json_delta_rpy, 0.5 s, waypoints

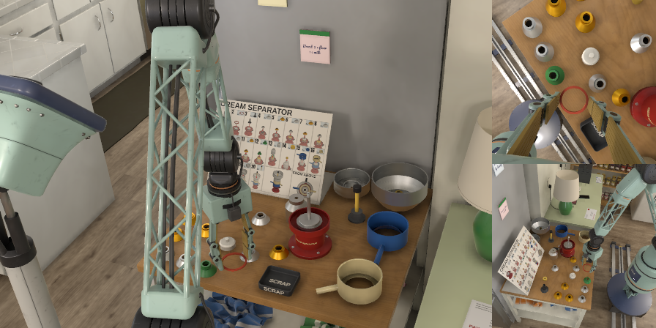R 543 -114 809, 0 0 -100, 38 -93 0, 75. Base. Camera -825 -172 1992, 84 0 -54, -6 -100 -8

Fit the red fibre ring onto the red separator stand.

{"arm": {"position": {"x": 47.1, "y": -116.9, "z": 143.0}, "rotation": {"roll": 0.0, "pitch": 0.2, "yaw": -0.1}, "grip": 0.39}, "base": {"forward": 0.0, "left": 0.1, "turn_left": 0.0}}
